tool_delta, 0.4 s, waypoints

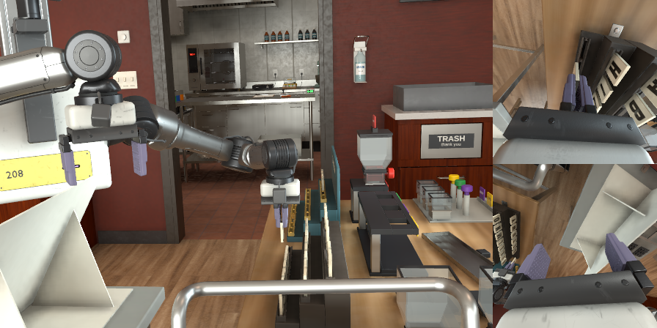R -223 151 760, 0 100 0, -89 0 -46, 94. L 71 393 1226, 1 100 -1, 99 -1 -13, 5. Base. Camera 508, -1 19 98, 100 5 0

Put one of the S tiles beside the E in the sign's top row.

R500499500 L636541467493500500495 B500500500
